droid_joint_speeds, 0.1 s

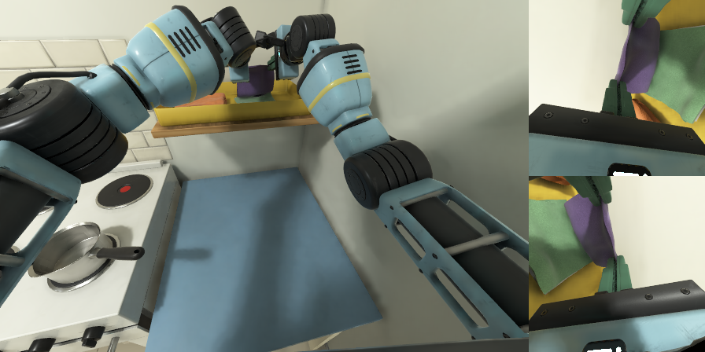R joints 102 -5 -20 48 21 -61 -83, 787 -59 1318, 88 31 -36, 36 7 93, 3. L joints 122 1 -84 46 44 -58 -31, 776 37 1315, 93 0 -36, -36 -5 -93, 3. Torso joints 477. Base. Head -3 40. Camera 149 -4 1407, 76 -4 -64, -5 -100 0

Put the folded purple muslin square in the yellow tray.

[0.01, 0.00, 0.01, 0.01, 0.02, -0.10, 0.02, 0.97, 0.00, 0.01, 0.04, 0.02, 0.08, -0.06, -0.04, 1.00, 0.000, 0.000, 0.000, 0.00, 0.00, 0.00]
